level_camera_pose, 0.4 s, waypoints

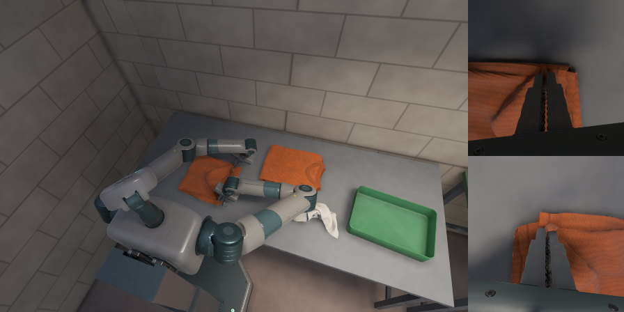R -211 1296 621, -38 91 15, -84 -41 35, 3. L -119 1296 850, -38 91 15, 85 41 -34, 4. Base. Camera 1342, -8 81 58, 100 10 0
R447824405462591515416459535003 L470824462462591515585541466004 B500500500

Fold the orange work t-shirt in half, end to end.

R450826404458589519418454533001 L473825461457588520582547466002
